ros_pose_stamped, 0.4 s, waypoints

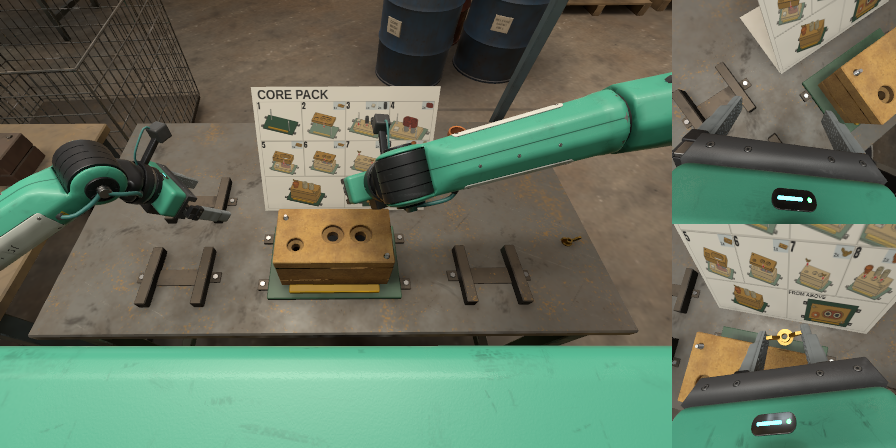R 531 -49 183, 57 22 -79, 35 -94 0, 45. L 506 264 174, 41 -40 -82, -70 -72 0, 110. Base. Head 0 57. Camera 125 1 671, 54 0 -84, 0 -100 0
right_pose: {position: {x: 0.5313, y: -0.0493, z: 0.1829}, orientation: {x: -0.931, y: -0.168, z: -0.319, w: 0.058}}
right_gripper: {position: 0.0450}
left_pose: {position: {x: 0.5062, y: 0.2640, z: 0.1738}, orientation: {x: 0.884, y: -0.360, z: 0.276, w: 0.113}}
left_gripper: {position: 0.1100}
base: {forward: 0.0000, left: 0.0000, turn_left: 0.000}
head: {pan: 0.000, tilt: 0.995}

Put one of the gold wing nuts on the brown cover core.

right_pose: {position: {x: 0.4822, y: 0.0593, z: 0.1818}, orientation: {x: -0.916, y: -0.236, z: -0.313, w: 0.082}}
right_gripper: {position: 0.0351}
left_pose: {position: {x: 0.5064, y: 0.2646, z: 0.1738}, orientation: {x: 0.884, y: -0.360, z: 0.276, w: 0.112}}
head: {pan: 0.000, tilt: 0.993}
